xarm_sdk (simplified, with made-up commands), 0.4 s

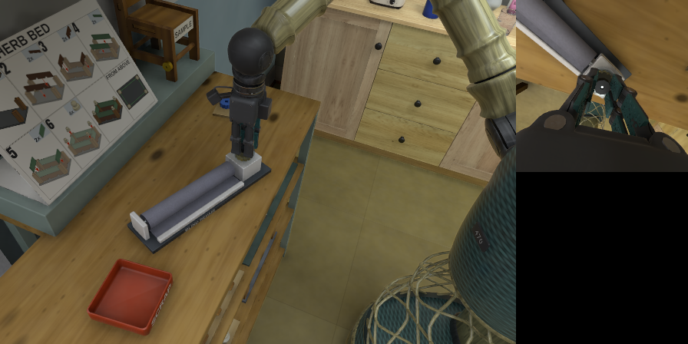R 703 -193 94, -1 0 -100, -29 -96 0, 23. Camera 710 479 686, -4 -70 -71, -100 -1 8
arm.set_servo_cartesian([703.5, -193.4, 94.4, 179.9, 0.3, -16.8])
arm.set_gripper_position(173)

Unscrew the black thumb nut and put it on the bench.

arm.set_servo_cartesian([705.0, -193.8, 94.1, 180.3, 0.0, 32.2])
arm.set_gripper_position(0)
